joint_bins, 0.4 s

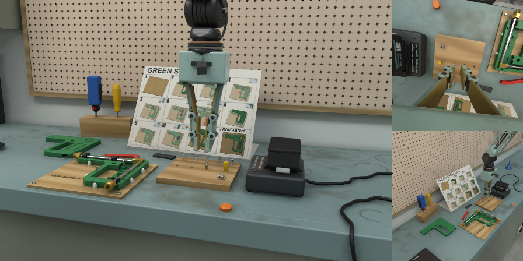R joints 12 49 96 1 36 -13, 835 -173 89, -1 1 -100, -1 100 1, 18. Torso joints 164. Camera -65 -394 349, 94 25 -24, 26 -97 1

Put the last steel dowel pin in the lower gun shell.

130 132 126 128 125 126 26 128
